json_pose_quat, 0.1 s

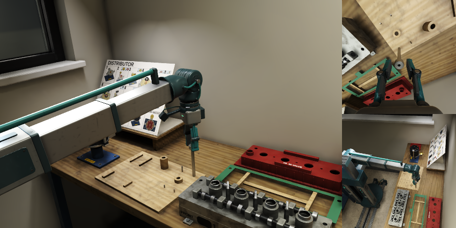R -61 -794 139, 0 0 -100, 84 -54 0, 38. Base. Camera -609 -66 587, 62 -71 -34, -77 -63 -8
{"arm": {"position": [-0.061, -0.794, 0.139], "rotation": [0.001, -0.877, -0.480, 0.000], "gripper": 0.038}, "base": [0.000, 0.000, 0.000]}

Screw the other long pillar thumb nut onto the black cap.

{"arm": {"position": [-0.061, -0.794, 0.138], "gripper": 0.014}}
